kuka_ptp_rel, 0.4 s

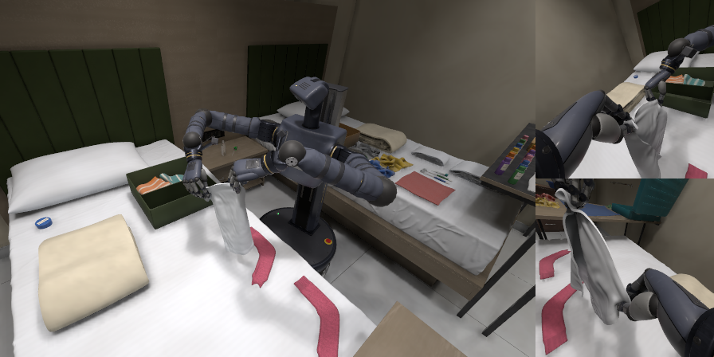R joints 103 58 -96 103 107 -44 22, 557 -146 823, -10 44 -89, 89 44 12, 0, tips 14 40 125, 22 51 126, 4 50 127, -12 47 122, -28 49 109. L joints 106 36 -78 87 114 -59 9, 560 27 962, -8 -37 -93, -65 72 -23, 0, tips 16 -39 125, 22 -53 126, 4 -50 125, -13 -47 121, -28 -49 109. Torso joints 415. Base. Camera 1055 478 1437, -68 -47 -56, -60 79 7

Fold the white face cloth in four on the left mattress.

R: PTP_REL {A1 4.49, A2 4.67, A3 -0.53, A4 5.82, A5 -7.29, A6 -0.50, A7 13.30}
R: SET_index({index_x -0.1, index_y -0.3, index_z -1.0})
L: PTP_REL {A1 -0.79, A2 1.61, A3 -2.35, A4 3.50, A5 -4.13, A6 4.20, A7 8.71}
